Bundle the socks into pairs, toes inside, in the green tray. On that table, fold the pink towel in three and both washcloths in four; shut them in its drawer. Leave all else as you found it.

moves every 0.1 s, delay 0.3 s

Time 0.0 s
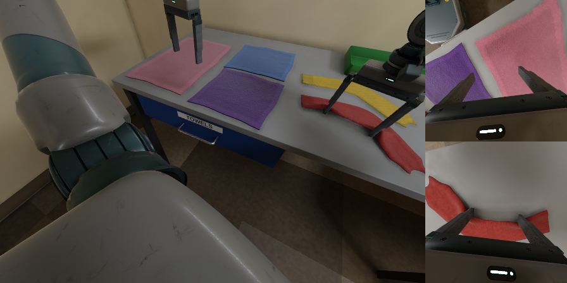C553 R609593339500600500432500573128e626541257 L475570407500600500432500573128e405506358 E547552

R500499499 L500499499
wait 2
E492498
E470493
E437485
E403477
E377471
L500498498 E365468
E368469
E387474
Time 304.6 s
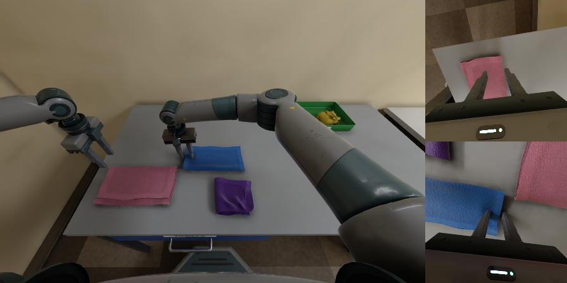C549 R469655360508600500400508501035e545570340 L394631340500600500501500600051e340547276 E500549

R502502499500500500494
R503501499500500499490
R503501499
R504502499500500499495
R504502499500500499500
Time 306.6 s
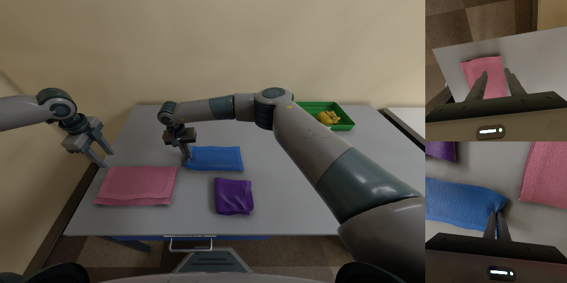C549 R472653360512599500401512501005e546568340 L394632340500600500501500600051e340547276 E500549

R514474499500500511500
R517475499500500512500
R520476498499500512500
R522478498499500512500
R524480498500500511500
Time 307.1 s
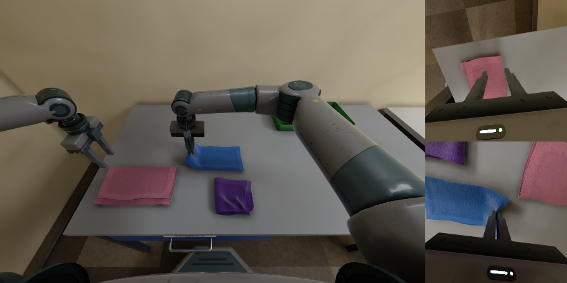C549 R476643360496600500400496501005e562564342 L394631340500600500501500600051e340547276 E500549

R526482498500500511500
R526485498500500511500
R519490498
R511495499
R503497499500500502500
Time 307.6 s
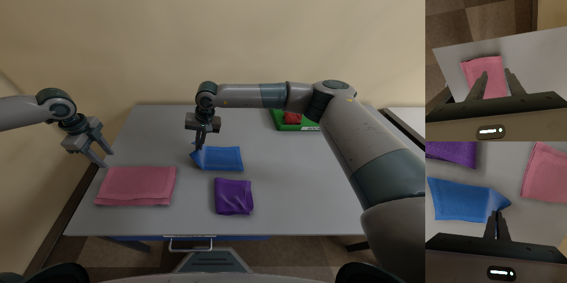C549 R486635359479598501402479501005e583563339 L394631340500600500501500600051e340547276 E500549

R501498500500500501500
hold
R501499499
R505498499500500502500
R514495498500500505500
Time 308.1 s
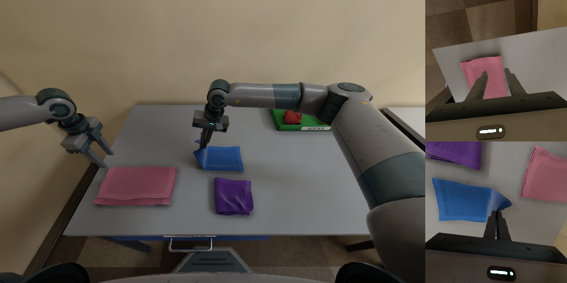C549 R489633359476597500403476501005e588564338 L394632340500600500501500600051e340547276 E500549

R523493498500500509500e538504487
R530493498500500511500
R533494498500500512500
R533497498500500512500
R532499498500500512500
